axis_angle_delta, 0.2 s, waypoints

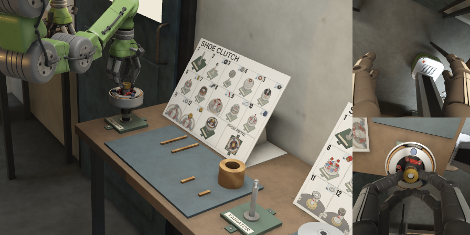R 496 62 149, -2 0 -100, -98 -20 2, 22, tips 18 -19 146, 18 18 146, -18 6 142, -18 -6 142. L 442 439 168, 0 0 -100, 34 -94 0, 126, tips 18 74 147, 18 -74 147, -18 -74 147, -18 74 147. Base. Camera -272 -1279 762, 54 72 -43, 82 -57 5

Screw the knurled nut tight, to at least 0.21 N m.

right position: 1.0 -0.2 0.1; rotation: -0.01 -0.01 -1.00 29.0; gripper: 0.7; thumb: 0.0 1.3 -0.5; index: 0.0 -1.9 -0.8; middle: 0.0 -0.4 -0.2; ring: 0.0 0.5 -0.2
left position: 0.0 0.0 0.0
base: 0.0 0.0 0.0
